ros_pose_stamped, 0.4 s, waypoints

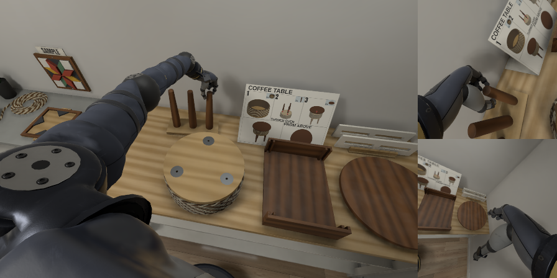R 442 -303 1449, 0 0 -100, 100 0 0, 96, tips 15 -12 123, 21 106 124, 4 106 125, -13 107 122, -28 104 102. L 697 487 1046, 0 0 -100, -98 20 -1, 22, tips 15 -20 124, 15 -70 125, 6 -44 75, -10 -40 66, -21 -39 59. Base. Head 37 52. Camera 110 46 1639, 49 37 -78, 60 -80 0
right_pose: {position: {x: 0.4421, y: -0.3030, z: 1.4490}, orientation: {x: 0.707, y: 0.707, z: 0.000, w: 0.000}}
right_gripper: {position: 0.0960}
right_thumb: {thumb_x: 0.0149, thumb_y: -0.0121, thumb_z: 0.1231}
right_index: {index_x: 0.0211, index_y: 0.1056, index_z: 0.1242}
right_middle: {middle_x: 0.0040, middle_y: 0.1063, middle_z: 0.1253}
right_ring: {ring_x: -0.0125, ring_y: 0.1067, ring_z: 0.1216}
right_little: {little_x: -0.0281, little_y: 0.1044, little_z: 0.1022}
left_pose: {position: {x: 0.6972, y: 0.4869, z: 1.0461}, orientation: {x: -0.631, y: 0.776, z: -0.003, w: 0.001}}
left_gripper: {position: 0.0216}
left_thumb: {thumb_x: 0.0152, thumb_y: -0.0204, thumb_z: 0.1244}
left_index: {index_x: 0.0153, index_y: -0.0704, index_z: 0.1254}
left_middle: {middle_x: 0.0059, middle_y: -0.0436, middle_z: 0.0745}
left_ring: {ring_x: -0.0101, ring_y: -0.0397, ring_z: 0.0663}
left_little: {little_x: -0.0214, little_y: -0.0391, little_z: 0.0593}
base: {forward: 0.0000, left: 0.0000, turn_left: 0.000}
head: {pan: 0.648, tilt: 0.901}

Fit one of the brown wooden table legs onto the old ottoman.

right_pose: {position: {x: 0.4423, y: -0.3034, z: 1.4488}, orientation: {x: 0.707, y: 0.707, z: 0.000, w: 0.000}}
right_thumb: {thumb_x: 0.0149, thumb_y: -0.0120, thumb_z: 0.1231}
left_pose: {position: {x: 0.6972, y: 0.4869, z: 1.0433}, orientation: {x: -0.631, y: 0.776, z: -0.002, w: 0.001}}
left_gripper: {position: 0.0000}
left_thumb: {thumb_x: 0.0153, thumb_y: -0.0287, thumb_z: 0.1244}
left_index: {index_x: 0.0154, index_y: -0.0613, index_z: 0.1255}
left_middle: {middle_x: 0.0058, middle_y: -0.0437, middle_z: 0.0741}
left_ring: {ring_x: -0.0101, ring_y: -0.0398, ring_z: 0.0665}
left_little: {little_x: -0.0208, little_y: -0.0391, little_z: 0.0599}
base: {forward: 0.0001, left: 0.0000, turn_left: 0.000}
head: {pan: 0.647, tilt: 0.901}
